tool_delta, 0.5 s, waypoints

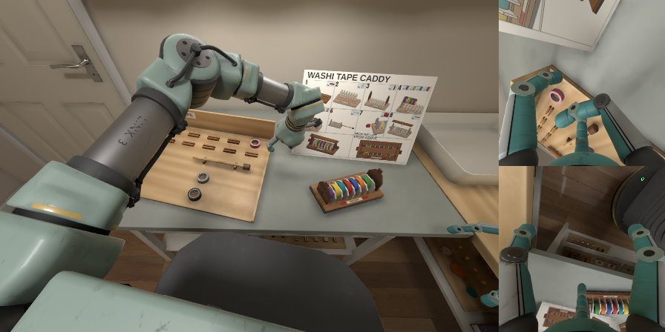R 514 446 101, 0 100 0, -98 0 20, 142, tips 0 -82 147, 71 41 147, -71 41 147. L 120 479 501, -7 93 35, 74 28 -61, 58, tips 0 -28 101, 36 -21 147, -35 -20 146. Base. Head 12 50. Camera 548, 0 76 65, 100 0 0

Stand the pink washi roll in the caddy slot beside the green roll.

R500500500 L472415544537495542500t500500501i500500500m500500500 B500500500
